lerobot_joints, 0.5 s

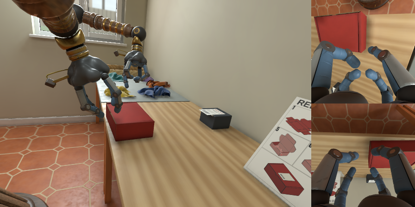R joints 44 76 -114 135 38 -84 47, 537 -91 157, 42 4 -91, 56 77 29, 55, tips 0 -30 179, 44 0 182, 0 45 182, -45 0 182. L joints 54 78 -99 90 100 -74 -6, 686 258 166, -12 -36 -93, -79 61 -13, 36, tips 0 33 188, 23 0 138, 0 -22 139, -22 0 139. Torso joints 406. Base. Camera 522 -680 380, 29 90 -31, 96 -28 10
{"right_j1.pos": 44.3, "right_j2.pos": 75.9, "right_j3.pos": -114.0, "right_j4.pos": 135.0, "right_j5.pos": 37.9, "right_j6.pos": -84.3, "right_j7.pos": 46.7, "right_grip.pos": 28, "right_thumb_x.pos": 0.0, "right_thumb_y.pos": -29.8, "right_thumb_z.pos": 178.8, "right_index_x.pos": 44.3, "right_index_y.pos": -0.1, "right_index_z.pos": 181.6, "right_middle_x.pos": -0.4, "right_middle_y.pos": 45.1, "right_middle_z.pos": 181.6, "right_ring_x.pos": -45.2, "right_ring_y.pos": -0.5, "right_ring_z.pos": 181.7, "left_j1.pos": 54.4, "left_j2.pos": 78.4, "left_j3.pos": -99.5, "left_j4.pos": 89.8, "left_j5.pos": 99.9, "left_j6.pos": -74.2, "left_j7.pos": -6.4, "left_grip.pos": 18, "left_thumb_x.pos": 0.0, "left_thumb_y.pos": 32.8, "left_thumb_z.pos": 188.1, "left_index_x.pos": 22.9, "left_index_y.pos": -0.5, "left_index_z.pos": 138.5, "left_middle_x.pos": 0.1, "left_middle_y.pos": -22.5, "left_middle_z.pos": 138.6, "left_ring_x.pos": -22.5, "left_ring_y.pos": 0.2, "left_ring_z.pos": 139.1, "t1.pos": 405.9, "forward.pos": 0.0, "left.pos": 0.0, "turn_left.pos": 0.0}

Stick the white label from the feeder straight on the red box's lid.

{"right_j1.pos": 44.0, "right_j2.pos": 75.9, "right_j3.pos": -113.9, "right_j4.pos": 135.2, "right_j5.pos": 37.8, "right_j6.pos": -84.8, "right_j7.pos": 47.0, "right_grip.pos": 25, "right_thumb_x.pos": 0.0, "right_thumb_y.pos": -29.8, "right_thumb_z.pos": 178.7, "right_index_x.pos": 36.5, "right_index_y.pos": -0.1, "right_index_z.pos": 180.2, "right_middle_x.pos": -0.4, "right_middle_y.pos": 37.8, "right_middle_z.pos": 180.3, "right_ring_x.pos": -37.2, "right_ring_y.pos": -0.5, "right_ring_z.pos": 179.9, "left_j1.pos": 54.7, "left_j2.pos": 78.4, "left_j3.pos": -99.5, "left_j4.pos": 90.2, "left_j5.pos": 99.8, "left_j6.pos": -74.2, "left_j7.pos": -6.5, "left_grip.pos": 20, "left_thumb_x.pos": 0.0, "left_thumb_y.pos": 42.3, "left_thumb_z.pos": 188.6, "left_index_x.pos": 18.2, "left_index_y.pos": -0.5, "left_index_z.pos": 140.2, "left_middle_x.pos": 0.1, "left_middle_y.pos": -18.3, "left_middle_z.pos": 140.0, "left_ring_x.pos": -18.3, "left_ring_y.pos": 0.2, "left_ring_z.pos": 140.5, "t1.pos": 405.9, "forward.pos": 41.3, "left.pos": -32.9, "turn_left.pos": -0.7}
